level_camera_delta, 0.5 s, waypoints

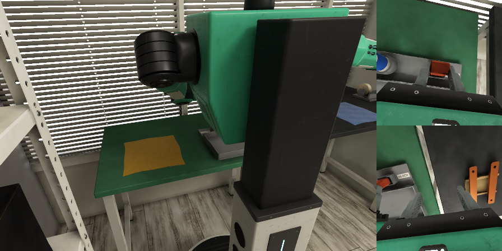R 494 387 1136, 0 100 -1, 97 0 24, 77. L 287 457 1097, -17 79 59, 96 0 27, 38. Base. Camera 580, -1 45 89, 100 3 0

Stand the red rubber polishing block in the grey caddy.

R500500500 L500513500500500500462 B500500500
